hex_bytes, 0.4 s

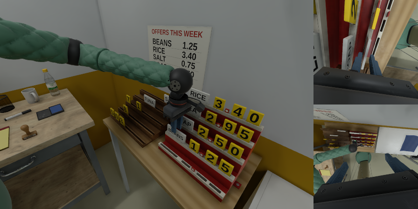R 211 -203 404, 0 100 0, 86 0 -51, 110. L 71 394 445, 0 100 0, -75 0 -66, 22. Camera 474, -1 53 85, 100 3 0

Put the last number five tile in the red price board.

8008008008008008000005A788D68B800800800CCA
